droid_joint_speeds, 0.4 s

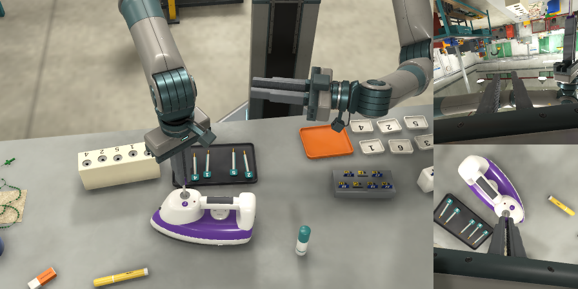R joints 98 23 -114 48 -70 80 -18, 799 -291 1047, -1 -1 -100, 63 -78 0, 5. L joints 47 14 -41 85 116 -60 -63, 616 -128 1143, -15 -99 -1, 99 -15 0, 24. Torso joints 798. Camera 1455 -178 1916, -65 -4 -76, -3 100 -2

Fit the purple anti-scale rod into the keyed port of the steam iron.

[-0.03, 0.01, 0.00, 0.02, -0.01, -0.04, 0.01, 1.00, 0.00, 0.00, 0.00, 0.00, 0.00, 0.00, 0.00, 0.82, 0.000]
